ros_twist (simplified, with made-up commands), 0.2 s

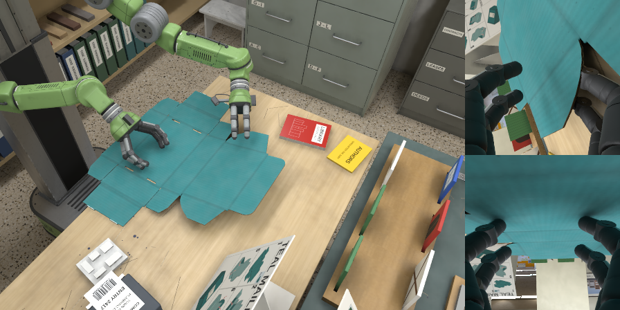R 526 -35 29, 80 0 -60, 1 100 1, 78, tips 18 -47 147, 18 47 146, -18 47 147, -18 -47 147. L 729 140 53, 49 -76 -42, -15 40 -90, 50, tips 19 36 148, 18 -30 146, -18 -31 147, -18 31 146. Base. Camera 1109 -557 934, -32 55 -77, 85 52 1

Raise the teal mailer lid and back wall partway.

right_twist: {linear: {x: 0.000, y: 0.000, z: 0.000}, angular: {x: 0.00, y: 0.00, z: 0.00}}
right_gripper: {position: 0.078}
right_thumb: {thumb_x: 0.000, thumb_y: 0.000, thumb_z: 0.000}
right_index: {index_x: 0.000, index_y: 0.000, index_z: 0.000}
right_middle: {middle_x: 0.000, middle_y: 0.000, middle_z: 0.000}
right_ring: {ring_x: 0.000, ring_y: 0.000, ring_z: 0.000}
left_twist: {linear: {x: -0.089, y: -0.023, z: 0.100}, angular: {x: 0.66, y: -1.03, z: -0.79}}
left_gripper: {position: 0.048}
left_thumb: {thumb_x: 0.001, thumb_y: -0.007, thumb_z: -0.004}
left_index: {index_x: 0.000, index_y: 0.000, index_z: 0.000}
left_middle: {middle_x: 0.000, middle_y: 0.000, middle_z: 0.000}
left_ring: {ring_x: 0.000, ring_y: 0.000, ring_z: 0.000}
cmd_vel: {linear: {x: 0.000, y: 0.000}, angular: {z: 0.00}}
